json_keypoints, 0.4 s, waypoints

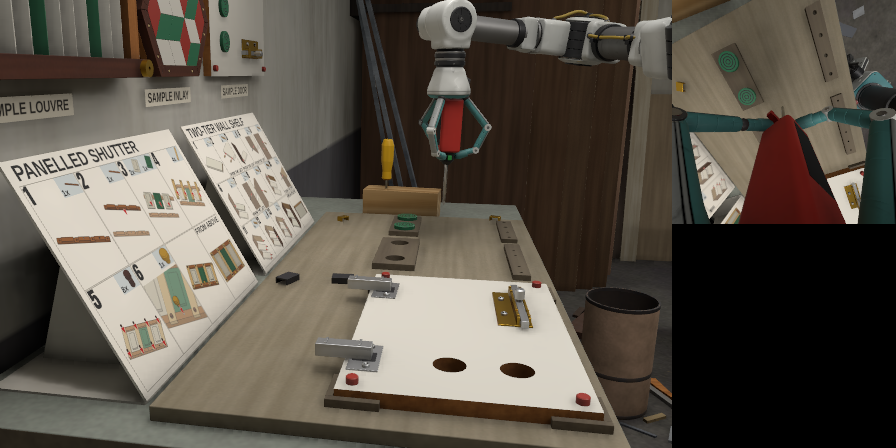R 302 -545 169, -1 0 -100, -13 99 1, 25, tips 0 -19 166, 18 10 166, -15 9 166. Base. Camera 956 596 360, -33 -91 -23, -94 34 1
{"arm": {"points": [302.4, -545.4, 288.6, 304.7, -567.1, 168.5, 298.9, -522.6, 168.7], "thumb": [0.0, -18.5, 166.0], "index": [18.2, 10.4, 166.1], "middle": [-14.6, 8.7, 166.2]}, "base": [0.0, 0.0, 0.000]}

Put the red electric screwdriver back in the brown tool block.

{"arm": {"points": [249.8, -716.0, 287.5, 247.4, -731.3, 167.6, 251.5, -701.7, 167.4], "thumb": [0.0, 1.5, 154.9], "index": [-11.5, -1.9, 145.1], "middle": [5.6, -7.6, 149.6]}}
